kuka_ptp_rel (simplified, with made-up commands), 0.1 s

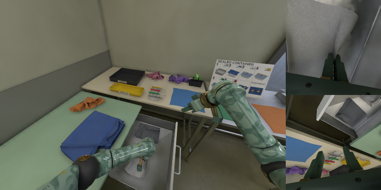R joints 26 44 -5 125 94 -121 52, 472 -304 1028, 49 19 -85, -36 93 0, 44. L joints 48 -8 -93 53 61 -103 80, 406 9 693, 20 37 -91, 43 80 42, 4. Torso joints 357. Base. Head -8 38. Camera 145 -12 1407, 78 -11 -62, -14 -99 0

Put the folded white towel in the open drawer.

R: PTP_REL {A1 -0.05, A2 0.02, A3 0.05, A4 0.03, A5 0.02, A6 0.01, A7 -0.01}
L: PTP_REL {A1 -0.07, A2 -0.09, A3 -0.30, A4 -0.84, A5 -0.51, A6 0.32, A7 -0.24}
L: GRIP(4.3)
